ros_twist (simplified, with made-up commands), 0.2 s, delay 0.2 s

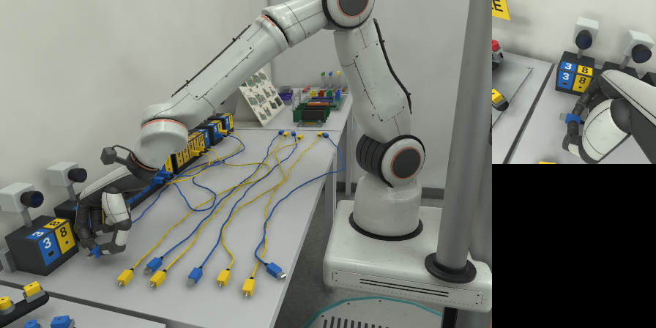R 602 372 25, 1 38 -93, 99 -15 -5, 0, tips 25 51 154, 26 83 156, 9 63 90, -14 60 81, -31 59 73. Base. Camera 86 826 429, 35 -87 -36, -94 -34 -8

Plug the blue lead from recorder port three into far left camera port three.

twist: {linear: {x: 0.005, y: 0.020, z: 0.032}, angular: {x: -0.03, y: -0.02, z: -0.71}}
gripper: {position: 0.000}
thumb: {thumb_x: 0.000, thumb_y: 0.000, thumb_z: 0.000}
index: {index_x: 0.000, index_y: 0.000, index_z: 0.000}
middle: {middle_x: 0.000, middle_y: 0.000, middle_z: 0.000}
ring: {ring_x: 0.000, ring_y: 0.000, ring_z: 0.000}
little: {little_x: 0.000, little_y: 0.000, little_z: 0.000}
cmd_vel: {linear: {x: 0.000, y: 0.000}, angular: {z: 0.00}}
